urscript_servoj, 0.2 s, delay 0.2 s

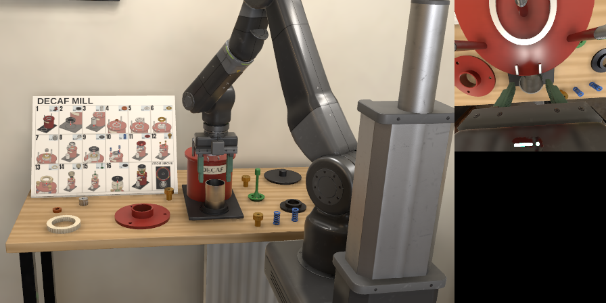R joints -34 38 96 0 45 34, 470 196 107, 0 0 -100, -1 -100 0, 64. Torso joints 491. Base. Camera -926 435 652, 93 -18 -32, -18 -98 3
servoj([-0.5882, 0.6677, 1.6808, 0.0033, 0.7917, 0.6000])
rq_move(107)
set_torso([0.491])
set_base([0.000, 0.000, 0.0000])

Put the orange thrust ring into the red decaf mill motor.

servoj([-0.6846, 0.6945, 1.5506, 0.0025, 0.8953, 0.6962])
rq_move(168)
set_base([0.000, 0.000, -0.0002])
